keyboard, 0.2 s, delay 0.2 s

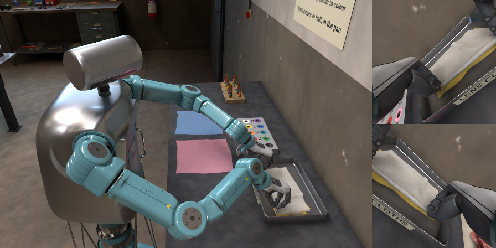R 308 812 753, 9 100 0, 100 -9 2, 0, tips 13 35 123, 21 46 124, 4 48 123. L 301 812 947, 9 100 0, -100 9 -2, 0, tips 14 -38 124, 21 -48 125, 5 -51 124. Base. Camera 846, -1 52 85, 100 3 0

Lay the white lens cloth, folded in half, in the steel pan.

-
